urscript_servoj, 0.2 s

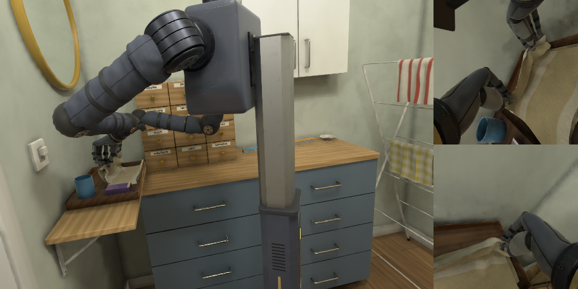R joints 25 13 -20 84 6 -54 34, 670 -166 108, 26 19 -95, 96 -16 24, 3, tips 11 30 125, 17 47 124, 3 48 126, -12 47 122, -28 49 109. L joints 62 11 -94 86 11 -74 78, 587 -32 109, 26 13 -96, -95 18 -24, 1, tips 16 -33 125, 17 -50 125, 4 -47 123, -12 -47 121, -28 -48 109. Torso joints 882. Base. Camera -227 778 419, 36 -90 -25, -93 -35 -9
servoj([0.4422, 0.2227, -0.3490, 1.4692, 0.0994, -0.9377, 0.5984]) # right
rq_move(248) # right
set_thumb([0.011, 0.030, 0.125]) # right
set_index([0.017, 0.047, 0.124]) # right
set_middle([0.003, 0.048, 0.126]) # right
set_ring([-0.012, 0.047, 0.122]) # right
set_little([-0.028, 0.049, 0.109]) # right
servoj([1.0898, 0.1956, -1.6422, 1.5014, 0.1833, -1.2919, 1.3678]) # left
rq_move(252) # left
set_thumb([0.016, -0.033, 0.125]) # left
set_index([0.017, -0.050, 0.125]) # left
set_middle([0.004, -0.047, 0.123]) # left
set_ring([-0.012, -0.047, 0.121]) # left
set_little([-0.028, -0.048, 0.109]) # left
set_torso([0.882])
set_base([0.000, 0.000, 0.0000])

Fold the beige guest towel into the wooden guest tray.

servoj([0.4425, 0.2110, -0.3796, 1.3590, 0.0571, -0.7643, 0.6761]) # right
rq_move(255) # right
set_thumb([0.017, 0.055, 0.117]) # right
set_index([0.019, 0.036, 0.120]) # right
set_middle([0.004, 0.042, 0.122]) # right
set_ring([-0.012, 0.047, 0.121]) # right
servoj([1.0617, 0.1731, -1.6899, 1.4093, 0.0854, -1.2533, 1.4003]) # left
rq_move(255) # left
set_thumb([0.017, -0.056, 0.117]) # left
set_index([0.019, -0.036, 0.120]) # left
set_middle([0.004, -0.045, 0.122]) # left
set_base([0.000, 0.000, -0.0005])
